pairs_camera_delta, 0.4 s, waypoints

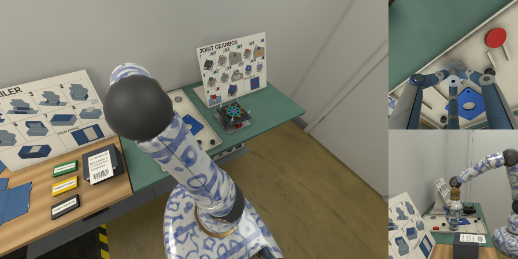R -176 -10 715, 0 60 80, 60 -64 48, 22, tips 0 -19 146, 17 10 146, -16 10 146. Base. Camera 613, 0 -60 -80

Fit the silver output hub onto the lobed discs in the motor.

position x=+9 y=-18 z=-21 grip=-15 thumb thumb_x=+0 thumb_y=+10 thumb_z=-4 index index_x=-12 index_y=-7 index_z=-6 middle middle_x=+12 middle_y=-7 middle_z=-6
